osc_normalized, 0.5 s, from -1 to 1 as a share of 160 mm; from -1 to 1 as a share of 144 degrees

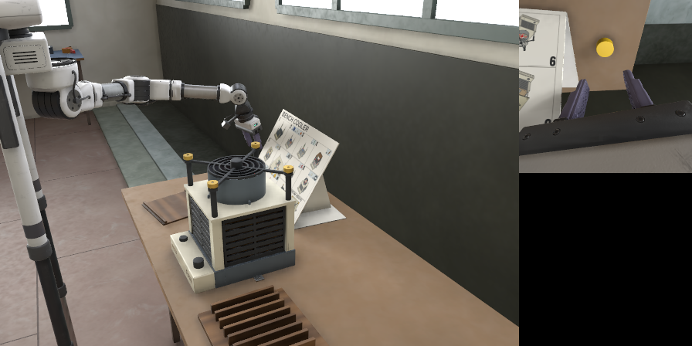R 918 166 116, 30 6 -95, -21 98 0, 52. Base. Camera 214 -1379 725, 39 83 -40, 90 -43 -2

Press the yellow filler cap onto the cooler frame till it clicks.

[0.018, 0.021, -0.286, 0.000, 0.000, 0.000, 0.05, 0.000, 0.000, 0.000]
